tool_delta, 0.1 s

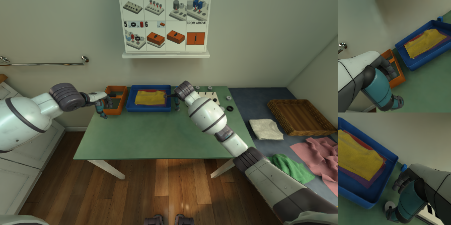R 57 648 587, 0 100 0, 0 0 100, 56, tips 21 20 153, 30 96 155, 6 96 154. L -358 545 439, 0 100 0, 0 0 -100, 56, tips 22 -19 154, 30 -96 155, 6 -96 155. Base. Head 0 52. Camera 693, 0 79 61, 100 0 0

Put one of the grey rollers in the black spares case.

R501490500500500500499t500500500i500500500m500500501 L500500500t500500500i500500500m500501500 B500500500
